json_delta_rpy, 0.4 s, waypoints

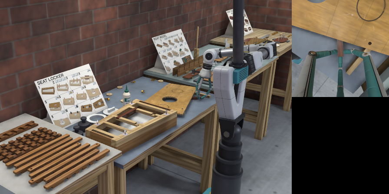R 413 -424 16, 11 13 -98, 10 -99 -12, 19, tips 0 -16 198, 14 9 199, -12 7 198. Base. Camera -669 1716 971, 54 -76 -37, -81 -58 1

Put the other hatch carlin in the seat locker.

{"arm": {"position": {"x": -7.4, "y": -1.9, "z": -0.4}, "rotation": {"roll": 0.1, "pitch": 0.0, "yaw": 7.2}, "grip": 0.02, "thumb": {"thumb_x": 0.0, "thumb_y": 3.7, "thumb_z": -1.0}, "index": {"index_x": -2.5, "index_y": -5.1, "index_z": -1.5}, "middle": {"middle_x": 0.4, "middle_y": 1.0, "middle_z": 0.6}}, "base": {"forward": 0.1, "left": -0.2, "turn_left": 0.0}}
